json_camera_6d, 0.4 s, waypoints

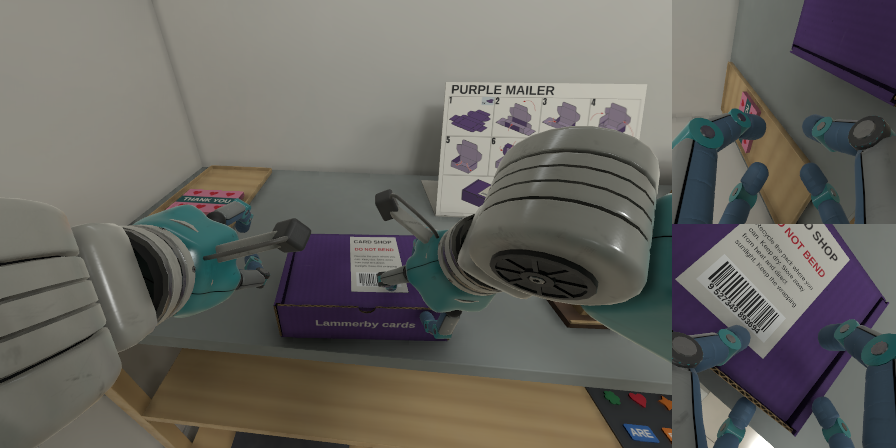R 111 77 336, -2 38 93, 100 -1 2, 64, tips 0 -39 123, 39 0 123, 0 39 123, -39 0 123. L -118 25 289, -2 -4 100, 86 51 4, 38, tips 0 26 123, 25 0 123, 0 -25 123, -26 0 123. Base. Head 3 35. Camera 1145, 0 -82 -58
{"right": {"position": [0.111, 0.077, 0.336], "rotation": [-0.019, -0.927, 0.375, 1.000, -0.012, 0.022], "gripper": 0.064, "thumb": [0.000, -0.039, 0.123], "index": [0.039, 0.000, 0.123], "middle": [0.000, 0.039, 0.123], "ring": [-0.039, 0.000, 0.123]}, "left": {"position": [-0.118, 0.025, 0.289], "rotation": [0.515, -0.857, -0.023, 0.857, 0.514, 0.037], "gripper": 0.038, "thumb": [0.000, 0.026, 0.123], "index": [0.025, 0.000, 0.123], "middle": [0.000, -0.025, 0.123], "ring": [-0.026, 0.000, 0.123]}, "base": [0.000, 0.000, 0.000], "head": [0.054, 0.613]}

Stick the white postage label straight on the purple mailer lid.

{"right": {"position": [0.139, 0.051, 0.307], "rotation": [-0.036, -0.910, 0.412, 0.998, -0.016, 0.053], "gripper": 0.076, "thumb": [0.000, -0.047, 0.123], "index": [0.047, 0.000, 0.123], "middle": [0.000, 0.047, 0.123], "ring": [-0.046, 0.000, 0.123]}, "left": {"position": [-0.118, 0.025, 0.290], "rotation": [0.515, -0.857, -0.023, 0.857, 0.514, 0.037], "gripper": 0.038, "thumb": [0.000, 0.026, 0.123], "index": [0.026, 0.000, 0.123], "middle": [0.000, -0.025, 0.123], "ring": [-0.025, 0.000, 0.122]}, "base": [0.000, 0.000, 0.000], "head": [0.055, 0.614]}
